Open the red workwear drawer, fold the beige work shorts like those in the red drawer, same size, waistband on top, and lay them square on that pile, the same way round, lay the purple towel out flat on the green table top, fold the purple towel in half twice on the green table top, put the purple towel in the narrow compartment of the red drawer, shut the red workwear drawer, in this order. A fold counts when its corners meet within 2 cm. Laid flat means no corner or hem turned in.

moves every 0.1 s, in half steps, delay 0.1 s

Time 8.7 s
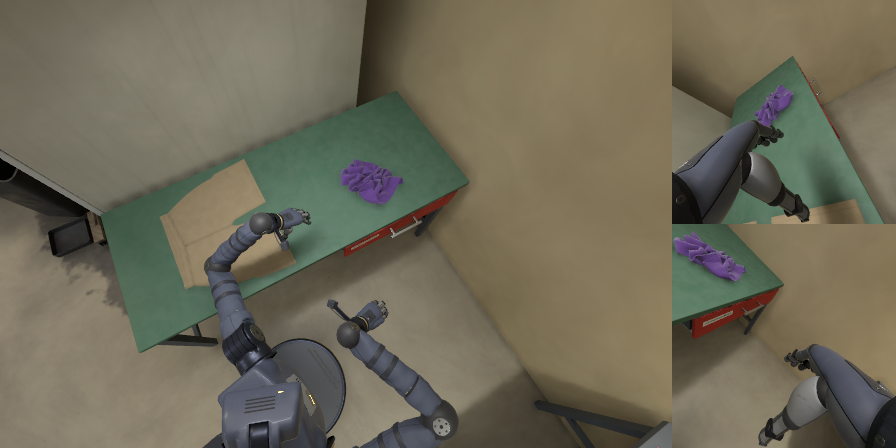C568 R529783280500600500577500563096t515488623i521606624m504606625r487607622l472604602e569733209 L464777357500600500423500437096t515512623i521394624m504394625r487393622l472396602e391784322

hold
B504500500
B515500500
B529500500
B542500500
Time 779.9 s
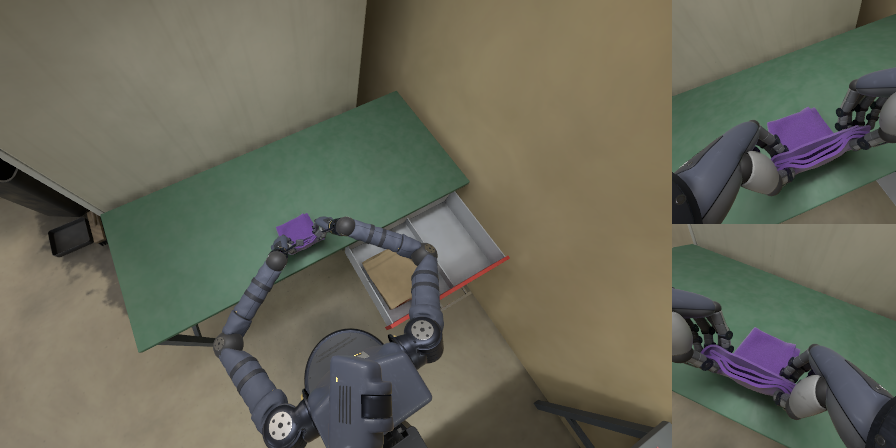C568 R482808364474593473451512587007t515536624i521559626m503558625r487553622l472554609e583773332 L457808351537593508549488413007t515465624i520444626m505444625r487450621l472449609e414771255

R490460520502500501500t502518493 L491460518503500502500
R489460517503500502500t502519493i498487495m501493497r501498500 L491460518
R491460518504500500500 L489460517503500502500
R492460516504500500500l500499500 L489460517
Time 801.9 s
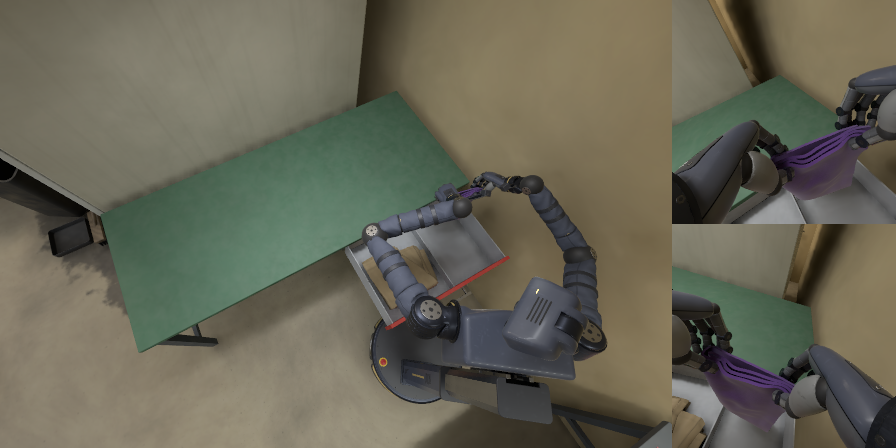C568 R646781405466593488467500594007t516536624i521558626m504557625r488551622l472553609e718763329 L619781396533594512534500406006t514464624i521443626m504443625r487450621l472449609e537762346

R491520525502492501500 L492520516500490500500
R489520524502494501500 L492522516501492498500
R490520522500494500500 L492522516501494498500
R490522522501494498500 L492522516500496500500e497502498
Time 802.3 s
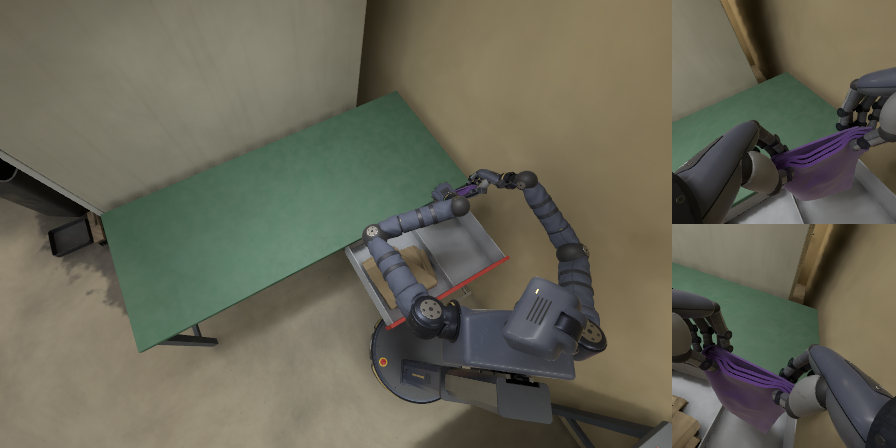C568 R644786410467593486461500592007t517536624i521558626m504557625r488551622l472553609e713764332 L618786399533593514540500408006t514464624i521443626m504443625r487450621l472449609e537764345

R490522522501496498500 L493522515502496501500
R491524521500496500500 L493524515502494501500
R492526519502496501500 L494526513500494500500
R495526518502496501500 L497526512500494500500
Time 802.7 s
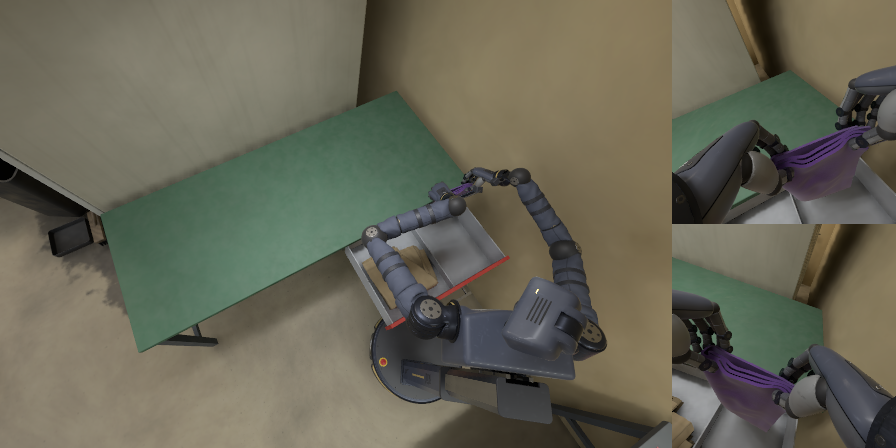C568 R642791415468593484457500590007t517536624i521558626m504557625r488551622l472553609e708764333 L616791403532593516543500410006t514464624i521443626m504443625r487450621l472449609e537766345

R494526517500496500500 L495526511
R495528516500494500500 L495528511500496500500
R494530513 L493530510500494500500
R496530509500496500500 L496532507500494500500
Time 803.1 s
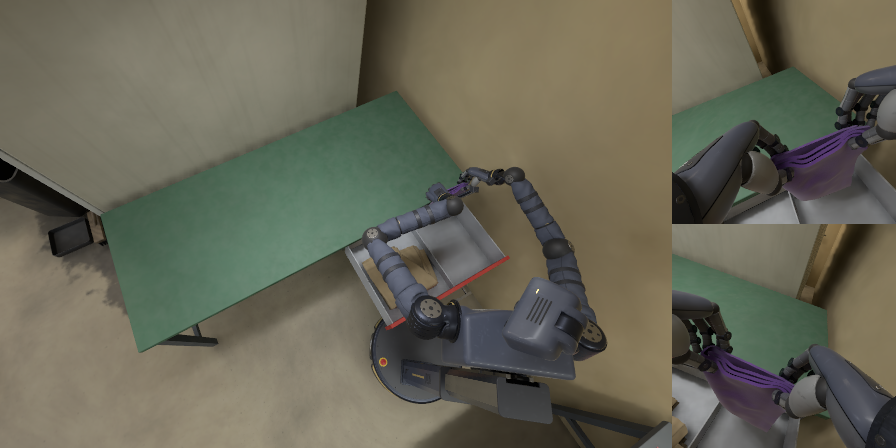C568 R641797418468593483454500589007t517536624i521558626m504557625r488551622l472553609e702765335 L615797405532593516546500411006t514464624i521443626m504443625r487450621l472449609e538769344

R497530508500496500500 L500530504500496500500
R500532504 L501532503
R499534502 L499532502500498500500e498508496
R499532502 L497530501
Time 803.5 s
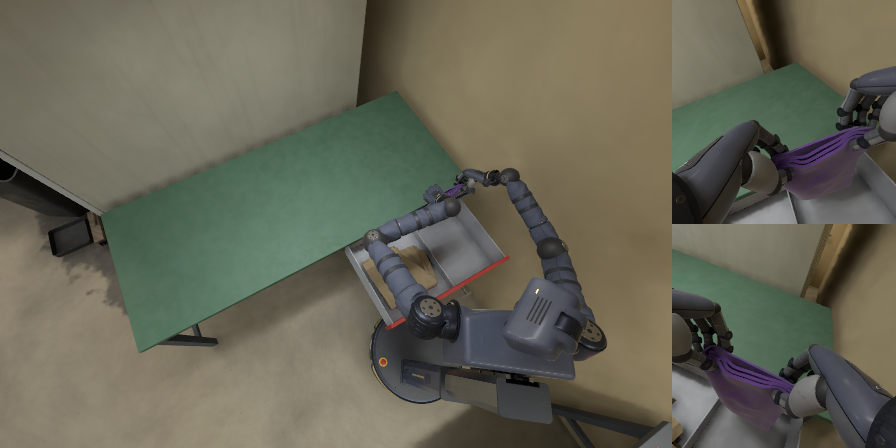C568 R640804420468593482452500588007t517536624i521558626m504557625r488551622l472553609e699768335 L615805407531594517548500412006t514464624i521443626m504443626r487450621l472449609e539771343

R499528502 L497528501
R500524500 L498526499
R500522500 L501522498
R500516500 L500516500
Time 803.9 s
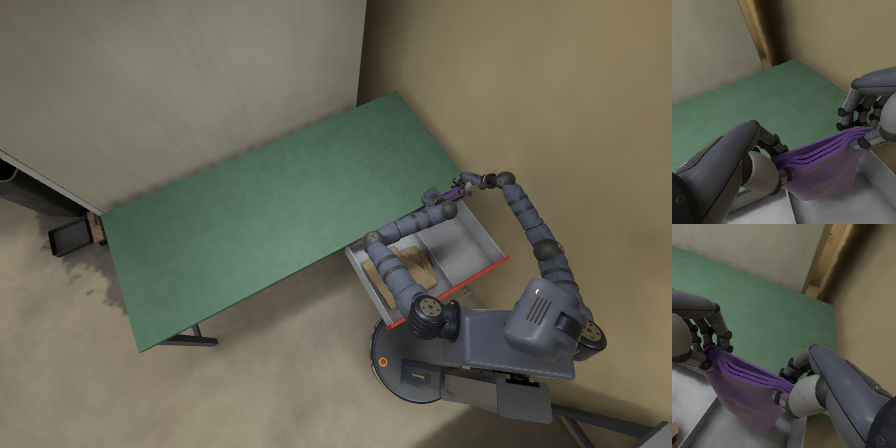C568 R640810420468593482452500588007t517536624i521558626m504557625r488551622l472553609e698770334 L615810407531593517548500413006t514464624i521443626m504443626r487450621l472449609e538774342

R500512500 L500514500
R500508500 L500508500
R501506498 L501504498
hold
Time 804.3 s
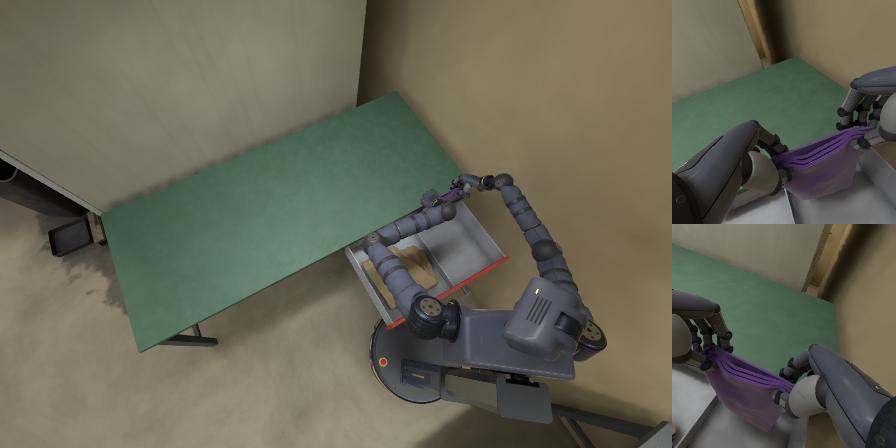C568 R640813420468593483452500588007t517536624i521558626m504557625r488551622l472553609e697771334 L615813407531593517548500413006t514464624i521443626m504443626r487450621l472449609e539775342

hold
R500498500
L498500499
R500498500500498500500
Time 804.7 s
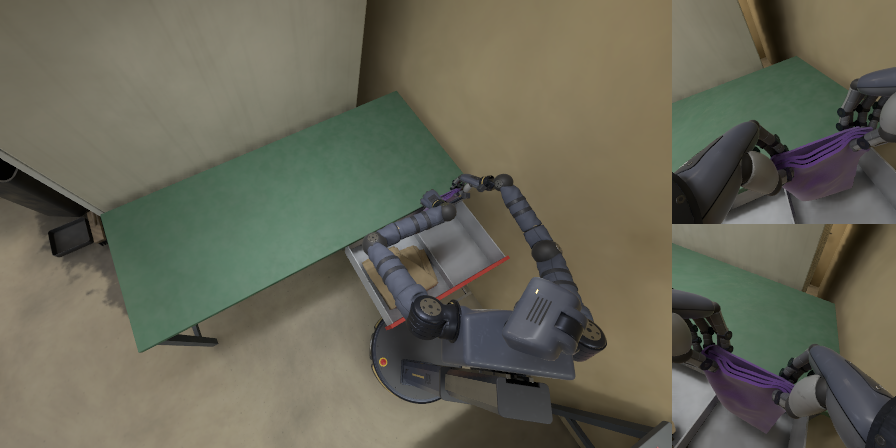C568 R640813420468593483452500588007t517536624i521558626m504557625r488551622l472553609e697771334 L615813407531593517548500413006t514464624i521443626m504443626r487450621l472449609e539775342

hold
L500498500
hold
hold
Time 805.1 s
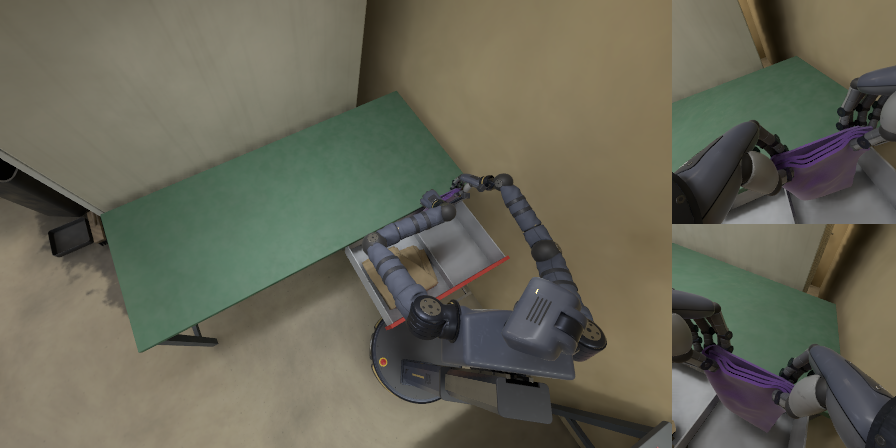C568 R640813420468593482451500587007t517536624i521558626m504557625r488551622l472553609e697771334 L615813407531593517548500413006t514464624i521443626m504443626r487450621l472449609e539775342

R500500500
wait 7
R501500498 L501500498
R501502498 L501504498
R502506497 L502508497
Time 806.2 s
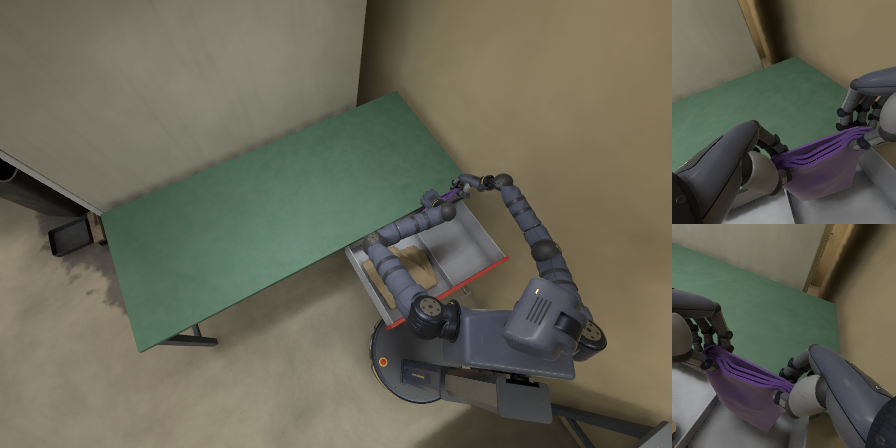C568 R640813420468593482452500587007t517536624i521558626m504557625r488551622l472553609e697771334 L615814407531593517548500413006t514464624i521443626m504443626r487450621l472449609e539775342

R502510497 L500510496
R504514493e510504495 L502512494
R505516492 L504514491
R508514488 L509514487
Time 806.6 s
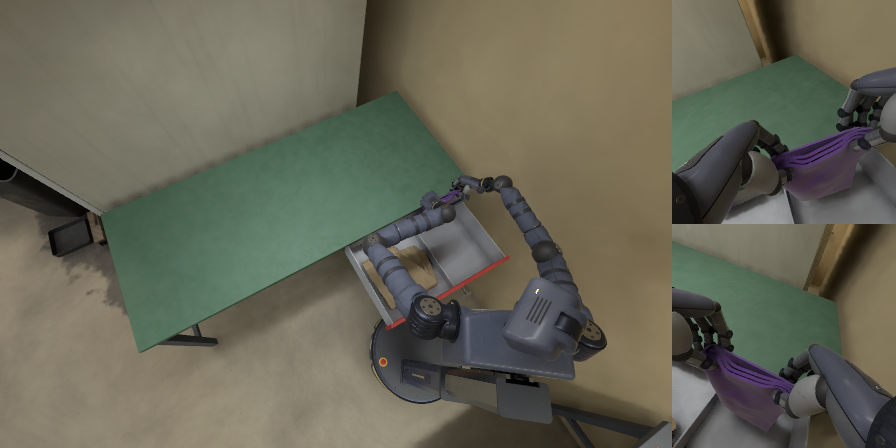C568 R641816419468593482451500587007t517536624i521558626m504557625r488551622l472553609e699772333 L615816406531593517549500413006t514464624i521443626m504443626r487450621l472449609e539776341

R511512483 L509514482
R510510480 L510510480
R511508479 L510508480
R511506479 L510506480
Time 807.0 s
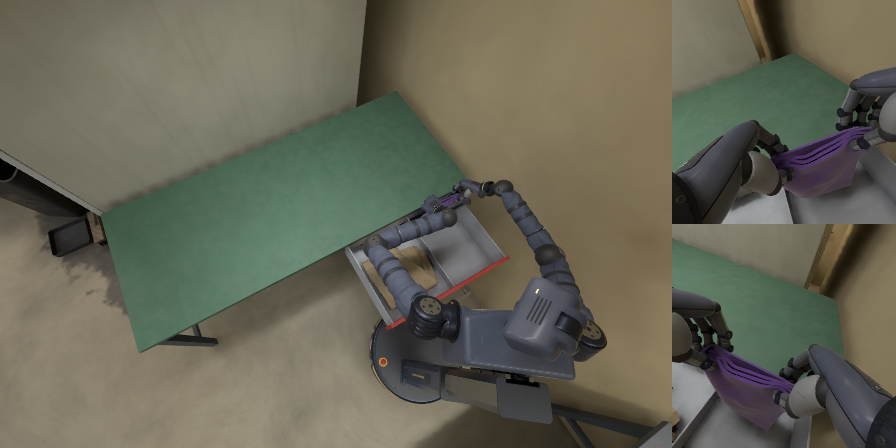C568 R643819415468593483452500587007t517536624i521558626m504557625r488551622l472553609e704775330 L618819402531593517548500413006t514464624i521443626m504443626r487450621l472449609e540778340

R511506479 L511506479
R511508479 L511508479
R510508480 L511508479e503502499
R510508480500500500500 L510510480
